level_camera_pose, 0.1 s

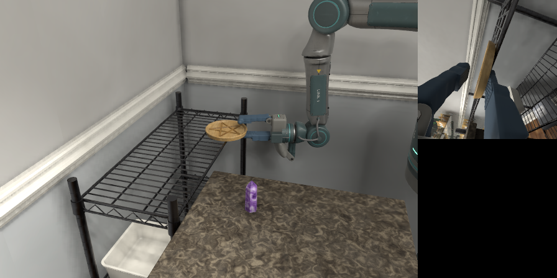R 88 527 1091, -100 0 8, 0 100 -1, 36. Camera 526, -1 45 89, 100 3 0
R522632523400500508500600499036

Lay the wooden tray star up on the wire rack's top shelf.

R525632522400502508502600499036
